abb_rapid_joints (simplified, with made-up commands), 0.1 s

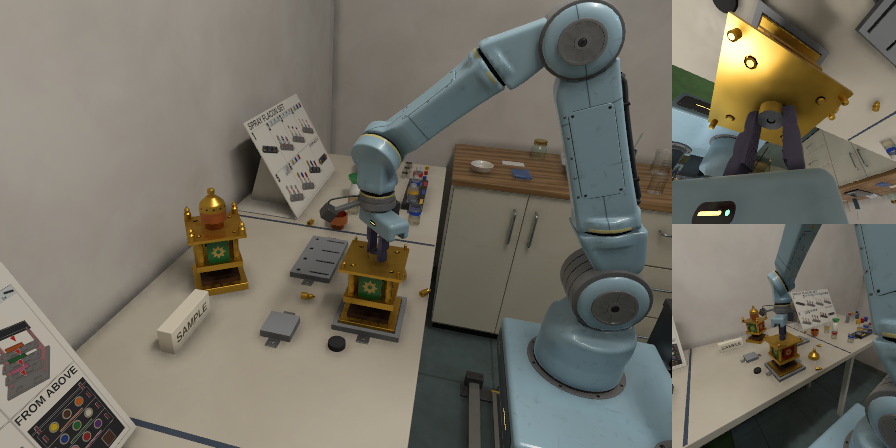R joints -3 15 -6 119 -12 55 117, 458 -16 153, -1 1 -100, 68 -73 -2, 25. Torso joints 508. Base. Camera 347 725 590, 22 -86 -46, -96 -26 3
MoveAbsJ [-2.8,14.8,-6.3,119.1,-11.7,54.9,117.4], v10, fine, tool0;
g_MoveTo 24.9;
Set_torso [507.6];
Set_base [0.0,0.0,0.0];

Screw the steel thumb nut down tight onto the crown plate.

MoveAbsJ [-7.2,14.3,-11.8,120.1,-9.3,54.2,142.0], v300, fine, tool0;
g_MoveTo 15.1;
Set_base [0.0,0.2,0.0];
